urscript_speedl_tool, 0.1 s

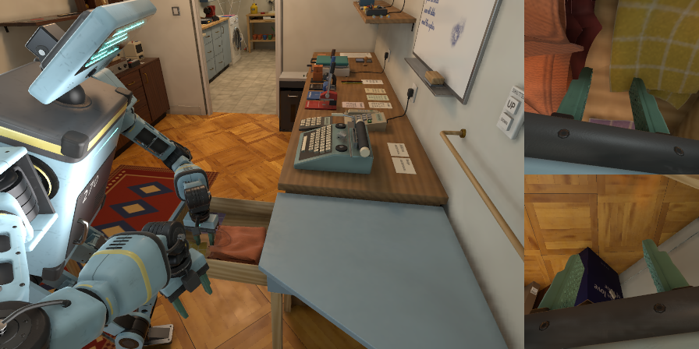R -185 649 446, 17 98 -3, 65 -9 76, 66. L -238 801 790, -1 100 0, -98 -1 19, 42. Base. Camera 1459, -2 55 84, 100 4 0

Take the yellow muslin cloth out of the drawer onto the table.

speedl(in_tool([0.000, 0.000, 0.000, 0.00, 0.00, 0.00]), a=5) # right
rq_move(103) # right
speedl(in_tool([0.034, 0.031, -0.005, -0.04, 0.01, -0.18]), a=5) # left
rq_move(158) # left
set_base([0.000, 0.000, 0.00])
